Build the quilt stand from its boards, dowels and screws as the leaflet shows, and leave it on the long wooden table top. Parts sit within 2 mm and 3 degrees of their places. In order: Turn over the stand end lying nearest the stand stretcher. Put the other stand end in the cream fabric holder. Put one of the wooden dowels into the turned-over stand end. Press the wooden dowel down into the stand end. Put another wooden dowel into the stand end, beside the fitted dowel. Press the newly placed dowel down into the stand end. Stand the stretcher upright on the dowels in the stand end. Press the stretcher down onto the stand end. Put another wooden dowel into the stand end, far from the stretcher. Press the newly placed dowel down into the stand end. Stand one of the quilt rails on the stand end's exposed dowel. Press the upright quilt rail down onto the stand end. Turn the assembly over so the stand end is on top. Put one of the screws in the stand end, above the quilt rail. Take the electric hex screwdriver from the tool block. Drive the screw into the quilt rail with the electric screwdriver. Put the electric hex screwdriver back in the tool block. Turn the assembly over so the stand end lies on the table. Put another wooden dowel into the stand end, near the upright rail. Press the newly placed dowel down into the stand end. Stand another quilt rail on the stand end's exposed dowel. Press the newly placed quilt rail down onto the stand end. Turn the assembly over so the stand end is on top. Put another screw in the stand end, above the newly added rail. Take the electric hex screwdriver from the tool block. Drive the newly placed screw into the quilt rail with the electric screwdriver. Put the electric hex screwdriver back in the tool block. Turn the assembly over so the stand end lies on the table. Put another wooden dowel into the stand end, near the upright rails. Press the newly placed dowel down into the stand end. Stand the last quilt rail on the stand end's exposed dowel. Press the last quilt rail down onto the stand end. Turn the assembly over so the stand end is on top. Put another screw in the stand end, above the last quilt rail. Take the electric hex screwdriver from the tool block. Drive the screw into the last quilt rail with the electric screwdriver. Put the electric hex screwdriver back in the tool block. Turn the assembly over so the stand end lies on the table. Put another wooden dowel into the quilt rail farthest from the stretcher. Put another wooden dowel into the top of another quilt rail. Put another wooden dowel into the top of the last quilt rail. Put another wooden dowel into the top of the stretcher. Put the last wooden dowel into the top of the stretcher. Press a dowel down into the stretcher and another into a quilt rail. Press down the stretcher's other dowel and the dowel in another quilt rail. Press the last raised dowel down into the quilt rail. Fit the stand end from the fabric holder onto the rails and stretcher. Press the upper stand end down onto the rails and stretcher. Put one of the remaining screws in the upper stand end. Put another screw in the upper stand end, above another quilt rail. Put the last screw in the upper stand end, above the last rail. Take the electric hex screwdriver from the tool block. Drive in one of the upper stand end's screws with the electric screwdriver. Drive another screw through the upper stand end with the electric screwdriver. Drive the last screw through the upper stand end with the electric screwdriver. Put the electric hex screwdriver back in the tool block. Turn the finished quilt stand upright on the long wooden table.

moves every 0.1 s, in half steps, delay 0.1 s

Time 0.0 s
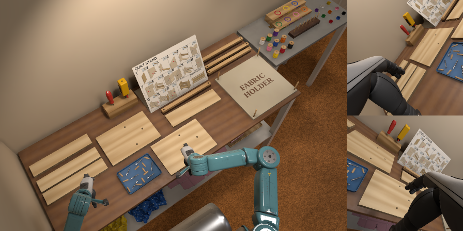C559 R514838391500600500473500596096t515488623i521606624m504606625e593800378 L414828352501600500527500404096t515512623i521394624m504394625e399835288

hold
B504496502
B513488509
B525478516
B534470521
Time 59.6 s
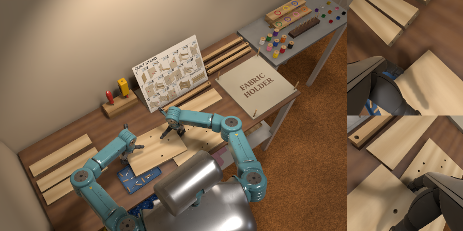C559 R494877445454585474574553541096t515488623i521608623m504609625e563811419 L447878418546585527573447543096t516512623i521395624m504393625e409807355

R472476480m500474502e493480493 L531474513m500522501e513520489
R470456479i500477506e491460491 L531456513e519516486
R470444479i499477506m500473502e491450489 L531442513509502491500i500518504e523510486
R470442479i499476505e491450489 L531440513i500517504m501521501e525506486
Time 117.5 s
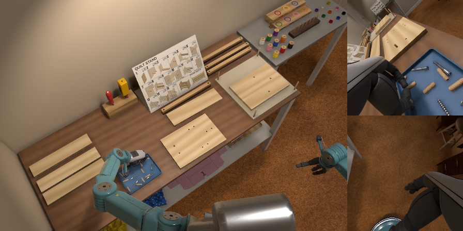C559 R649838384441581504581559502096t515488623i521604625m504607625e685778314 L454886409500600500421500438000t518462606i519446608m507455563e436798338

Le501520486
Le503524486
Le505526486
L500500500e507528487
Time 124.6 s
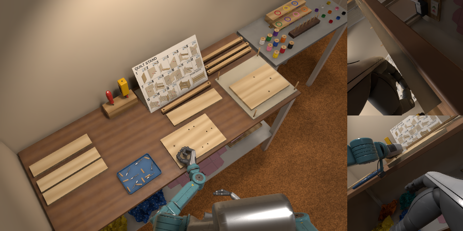C559 R556906361406526476475500597096t515488623i521604625m504607625e628836320 L504885425419522554443494418000t518463606i519447608m507455563e489843327

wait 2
Lt501494498i502509494
L502504500t500498499i500503498
L502508502t500501500i500499500
L502508502498500500500t500501500i500498500
L500504502t501502500i500497500
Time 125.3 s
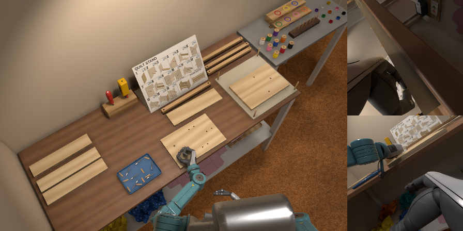C559 R556906361406526476475500597096t515488623i521604625m504607625e628836320 L504886425419522554443494418000t517465607i519446608m507455563e490843327

Lt501502500i500497500
Lt500506501i499493500m500501502
Lt500506501m500501506
Lt500503500
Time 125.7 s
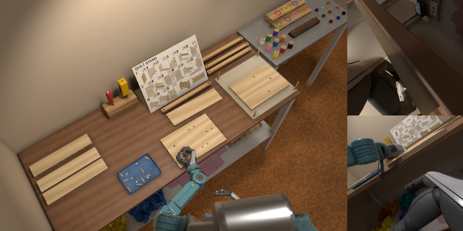C559 R556906361406526476475500597096t515488623i521604625m504607625e628836320 L504886426419522554443494418007t518470607i518440608m507456566e490843327

Lt500498499m500500506
Lm500500505
Lm500500505
Lm500500502
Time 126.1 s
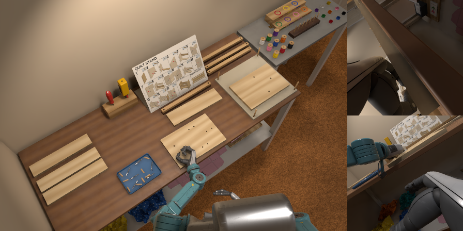C559 R556906361406526476475500597096t515488623i521604625m504607625e628836320 L504886426419522554443494418007t518469606i518438608m507457573e490843327

Lm500500501
L502498498
L506494495m500500501
L515490489
L523486484
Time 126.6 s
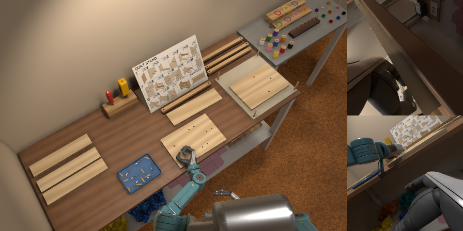C559 R556907361406526476475500597096t515488623i521604625m504607625e628836320 L505885425419522554443494418006t518468606i518438608m507457574e490843326

L526482482
L515488487
hold
hold
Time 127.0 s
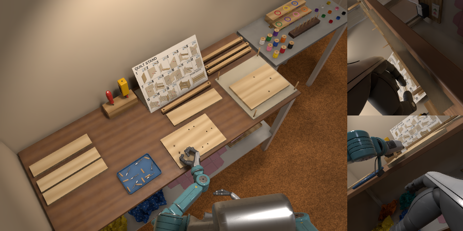C559 R556906361406526476475500597096t515488623i521604625m504607625e628836320 L509883422419522554443494418006t518468606i518438608m507457574e491844324

L502498500
L508488495
L517476489
L521468486
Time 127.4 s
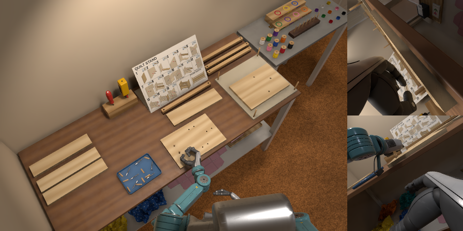C559 R556906361406526476475500597096t515488623i521604625m504607625e628836320 L511879421419522554443494418006t518468606i518438608m507457574e491844323

L523464484e498502496
L521468486e494498503
L515478491e493498507
L506490497e496498506
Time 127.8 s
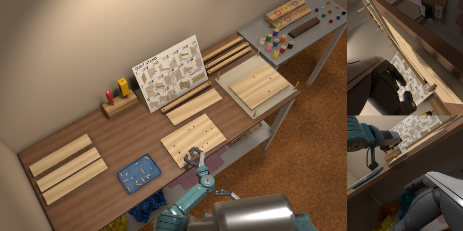C559 R556906361406526476475500597096t515488623i521604625m504607625e628836320 L515874418419522554443494418006t518468606i518438608m507457574e490844323

hold
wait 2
Lt503498501i500497501m500500501
Lt524487502i498480509m499499514
Lt541470495i498450508m497470546
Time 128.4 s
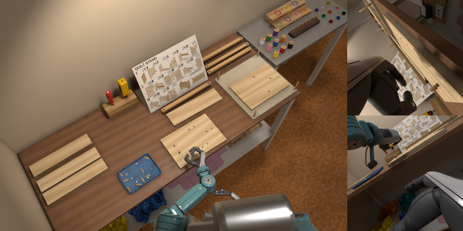C559 R556907361406526476475500597096t515488623i521604625m504607625e628836320 L515873418419522554443494418006t525465608i517432611m506457578e490844324

Lt543454482i503435495m497418544
Lt522447470i507447484m499399514
Lt498454470i508472485m501424485
Lt487472481i507489492m501468482
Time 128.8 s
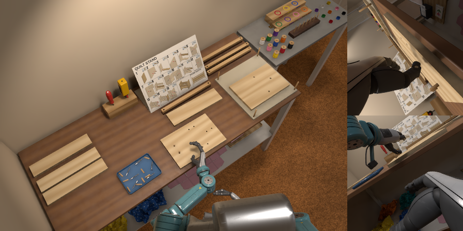C559 R556906361406526476475500597096t515488623i521604625m504607625e628836320 L515873418419522554443494418033t569416587i521367606m504369620e490844324

Lt490489494i503500501m500493494
Lt496506504i496522517m499521513
Lt495522511i491554526m499569514
Lt485536511i493578519m501596481
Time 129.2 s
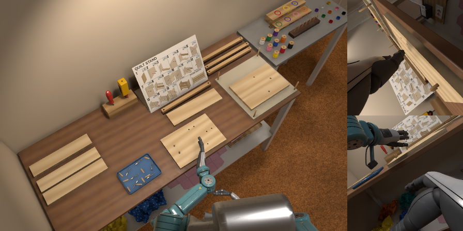C559 R556906361406526476475500597096t515488623i521604625m504607625e628836320 L515873418419522554443494418016t556401579i522374613m504366617e490844324

Lt472545502i498568505m503576454
Lt472535496i501539497m502534455
Lt482523495
Lt490511497i500503499m500501493
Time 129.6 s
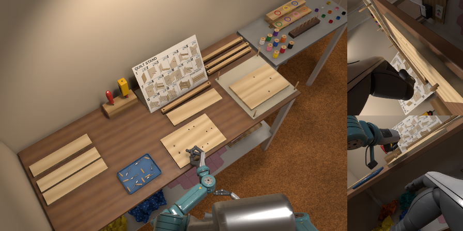C559 R556906361406526476475500597096t515488623i521604625m504607625e628836320 L515873418419522554443494418000t529448585i517449625m506456579e490844324

Lt495503496i500503499m500500497
L500498500499498494500t497502498
L498498502497498486500t498501498
L494496503496498474500i500501500
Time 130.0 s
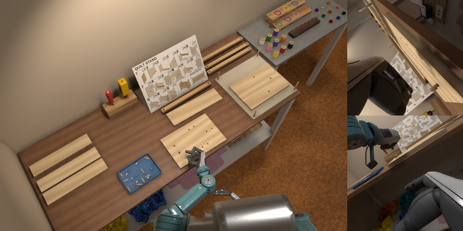C559 R556906361406526476475500597096t515488623i521604625m504607625e628836320 L515873418420526553444496417000t521455581i517451625m506456574e490844323

L490496505493498463500
L485494507492496455500
L483494509490496451500
L483494509490496449500
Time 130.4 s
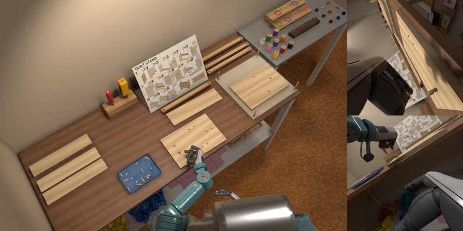C559 R556906361406526476475500597096t515488623i521604625m504607625e628836320 L513873419428549550446506416000t521456580i517453624m506456574e485844321

L483494509490496447500
L481496508488496447500
L481496506488496447500
L481496508490496447500
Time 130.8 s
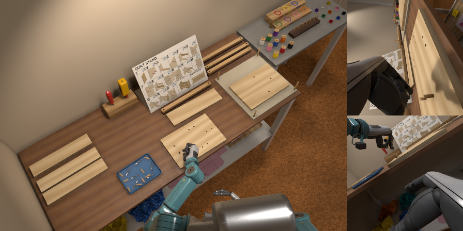C559 R556906361406526476475500597096t515488623i521604625m504607625e628836320 L510873421454578542455521413000t521456580i517453624m506456574e479843320

L481498508490496447500
L479498508490496449500e454484502
L481498508490496449500e453482504
L481500508488496447500e456482502
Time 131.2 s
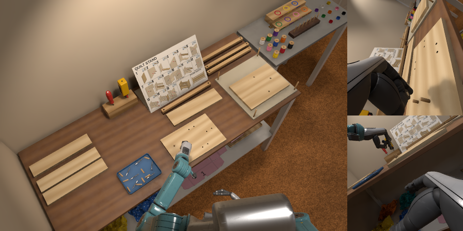C559 R556906361406526476475500597096t515488623i521604625m504607625e628836320 L507873422482591537465529411000t521456580i517453624m506456574e471840321

L481504506488498447500e460482501
L483512507492498455500e468486499
L488526505494498471500e482492498
L494534501497498486500e496498500
